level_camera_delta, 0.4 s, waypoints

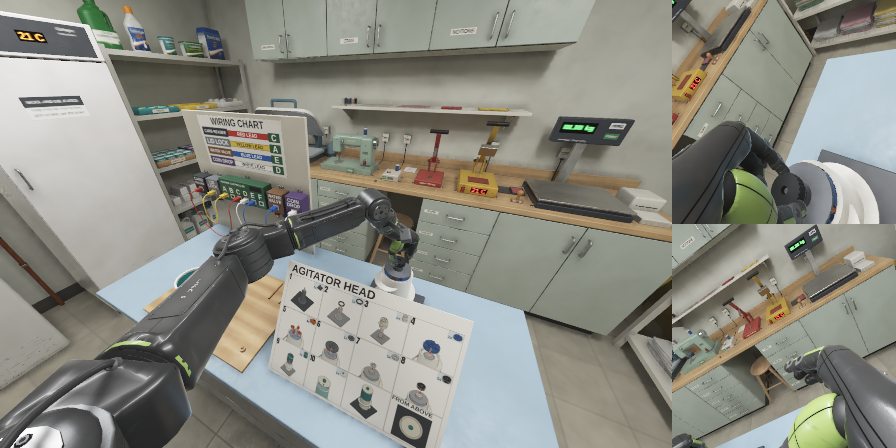R 504 178 143, -60 38 70, 77 4 63, 96, tips 15 -12 123, 21 106 124, 4 106 125, -13 107 122, -28 104 102. L 185 432 493, -1 100 2, -92 0 -40, 16, tips 17 -26 124, 15 -68 125, 7 -45 63, -10 -43 56, -22 -42 51. Base. Camera 648, 0 53 85, 100 0 0

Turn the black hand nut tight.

R500501501500500500500 L500500501500500500504t500504500i500497500m500500500r500501500l500500500 B500500500
